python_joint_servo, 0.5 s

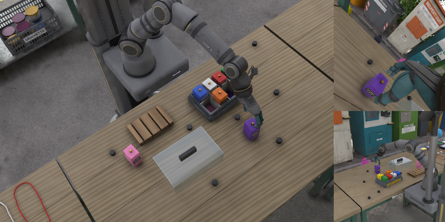R joints -43 33 -31 83 0 35 28, 595 160 115, -1 0 -100, 99 -13 -1, 62, tips 13 2 105, 20 76 106, 5 77 105. Torso joints 521. Base. Camera 1025 -375 1285, -47 23 -85, 57 81 -10
arm.servo_j([-0.745, 0.575, -0.540, 1.448, -0.001, 0.608, 0.492])
arm.gripper.move(0.062)
arm.move_thumb(0.013, 0.002, 0.105)
arm.move_index(0.020, 0.076, 0.106)
arm.move_middle(0.005, 0.077, 0.105)
torso.move(0.521)
base.move(0.000, 0.000, 0.000)

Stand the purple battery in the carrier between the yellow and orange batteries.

arm.servo_j([-0.718, 0.629, -0.530, 1.410, 0.009, 0.588, 0.498])
arm.gripper.move(0.063)
arm.move_thumb(0.013, 0.001, 0.105)
arm.move_index(0.020, 0.077, 0.106)
